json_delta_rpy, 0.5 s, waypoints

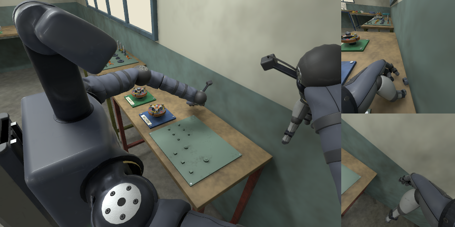R 505 -275 356, 0 0 -100, 100 0 0, 96, tips 15 -12 123, 21 106 124, 4 106 125, -13 107 122, -28 104 102. L 730 324 32, 64 10 -77, 15 -99 0, 29, tips 15 -16 125, 15 -77 125, 6 -43 74, -10 -40 66, -21 -40 60. Base. Camera 40 -389 672, 45 67 -60, 83 -56 0

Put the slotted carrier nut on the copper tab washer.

{"right": {"position": {"x": 0.3, "y": -0.2, "z": -0.2}, "rotation": {"roll": 0.0, "pitch": -0.1, "yaw": 0.0}, "thumb": {"thumb_x": 0.0, "thumb_y": 0.1, "thumb_z": 0.0}}, "left": {"position": {"x": 21.2, "y": 9.5, "z": -20.8}, "rotation": {"roll": -0.1, "pitch": 0.0, "yaw": 5.5}, "grip": 0.29, "thumb": {"thumb_x": 0.0, "thumb_y": -1.0, "thumb_z": 0.0}, "index": {"index_x": 0.0, "index_y": 1.0, "index_z": 0.0}, "middle": {"middle_x": -0.3, "middle_y": -0.1, "middle_z": -0.3}, "ring": {"ring_x": -0.9, "ring_y": 0.1, "ring_z": -0.5}, "little": {"little_x": 0.3, "little_y": 0.1, "little_z": -0.5}}, "base": {"forward": 0.1, "left": 0.0, "turn_left": 0.0}}
